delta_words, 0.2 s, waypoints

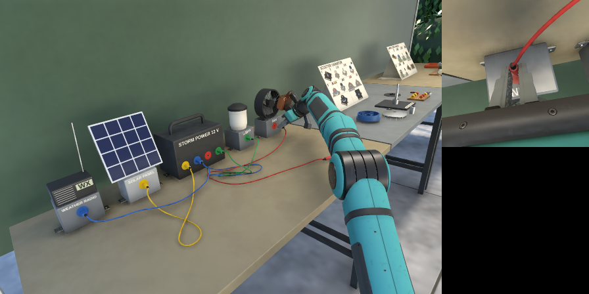R 258 440 1237, -48 68 55, -75 0 -66, 11. Camera 500, -4 39 92, 100 9 0

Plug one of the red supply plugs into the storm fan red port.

R left 1 down 1 away 1 tipaway 0 close 11
